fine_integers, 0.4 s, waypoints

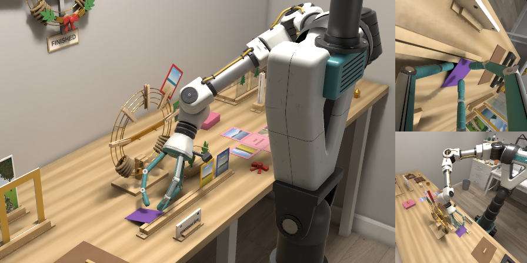R 456 -111 36, -7 71 -71, 15 71 69, 36, tips 0 -24 200, 21 12 199, -21 12 199. Base. Camera -356 941 938, 49 -75 -46, -83 -56 2
45624,-11133,3566,-1715,-27901,-11479,3563,0,-2411,19965,2098,1230,19945,-2088,1226,19933,0,0,0

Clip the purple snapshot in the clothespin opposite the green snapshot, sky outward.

45660,-8873,2844,-1682,-27803,-11771,3579,0,-2450,19962,2101,1241,19940,-2122,1226,19927,4,-20,1
